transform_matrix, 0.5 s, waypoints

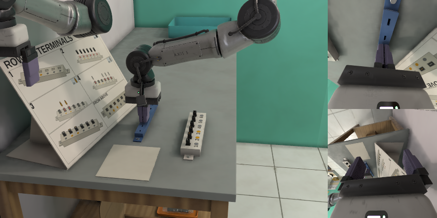R 507 -246 265, 0 0 -100, 0 -100 0, 94. L 189 -45 34, 0 0 -100, 0 -100 0, 1. Camera 1155 193 519, -89 -16 -42, -17 99 -2
right matrix: 1.000 0.000 0.000 0.507 0.000 -1.000 0.000 -0.246 0.000 0.000 -1.000 0.265; gripper: 0.094
left matrix: 1.000 -0.002 0.001 0.189 -0.002 -1.000 -0.003 -0.045 0.001 0.003 -1.000 0.034; gripper: 0.001

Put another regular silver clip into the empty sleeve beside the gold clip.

left matrix: 1.000 -0.002 0.001 0.192 -0.002 -1.000 -0.003 -0.023 0.001 0.003 -1.000 0.063; gripper: 0.000
